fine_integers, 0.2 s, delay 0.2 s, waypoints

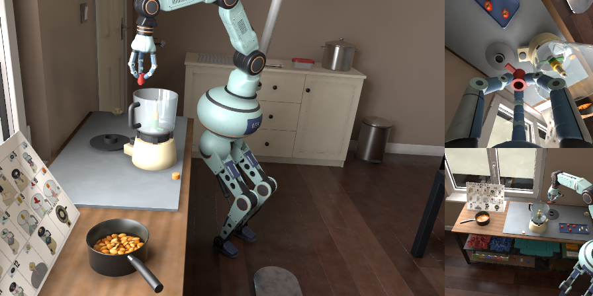R -168 -580 328, -5 -5 -100, 79 -61 -1, 21, tips 0 -19 146, 16 9 146, -16 9 146. Base. Camera 931 -1665 694, -50 77 -39, 82 57 9
-16769,-58040,32844,27948,13768,-1070,2114,0,-1912,14579,1608,916,14563,-1568,905,14565,0,0,0

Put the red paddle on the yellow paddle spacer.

-8175,-60985,35390,28214,13234,-1148,733,0,-1066,14227,469,305,14008,-398,198,13961,13,-66,4
